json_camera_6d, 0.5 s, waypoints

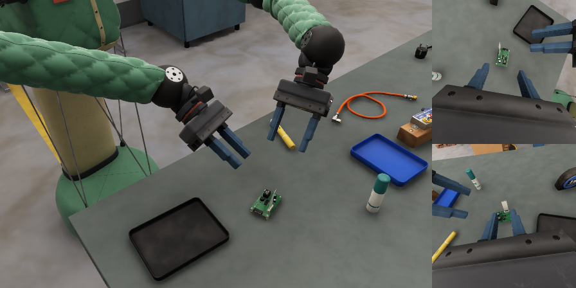R 48 27 763, 71 70 -1, -55 55 -63, 27. L 152 -7 792, -33 94 9, -84 -34 43, 62. Camera 637, -2 -76 -65
{"right": {"position": [0.048, 0.027, 0.763], "rotation": [0.436, -0.461, -0.773, -0.547, 0.546, -0.635], "gripper": 0.027}, "left": {"position": [0.152, -0.007, 0.792], "rotation": [-0.431, -0.070, -0.900, -0.838, -0.339, 0.428], "gripper": 0.062}}

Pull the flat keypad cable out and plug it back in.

{"done": true}
